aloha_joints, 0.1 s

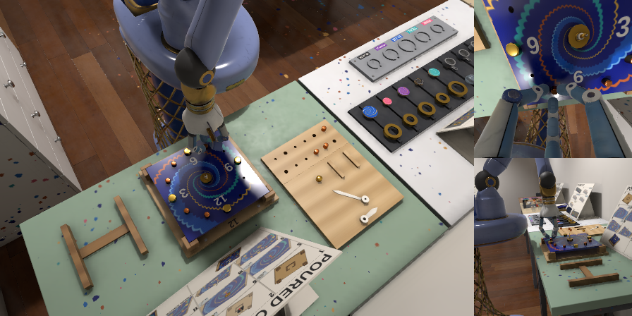R joints -24 38 -54 140 65 33 47, 330 -118 65, 0 0 -100, -65 -76 -1, 16, tips 0 -16 146, 14 8 146, -14 8 146. Torso joints 586. Base. Camera 721 -294 715, -41 29 -86, 55 83 1
[-0.423, 0.655, -0.936, 2.444, 1.134, 0.578, 0.815, 0.11, 0.000, -0.016, 0.146, 0.014, 0.008, 0.146, -0.014, 0.008, 0.146, 0.586, 0.000, 0.000, 0.000]

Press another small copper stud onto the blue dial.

[-0.577, 0.630, -1.006, 2.422, 1.041, 0.620, 1.006, 0.13, 0.000, -0.017, 0.147, 0.015, 0.009, 0.146, -0.014, 0.008, 0.146, 0.586, 0.000, 0.000, 0.000]
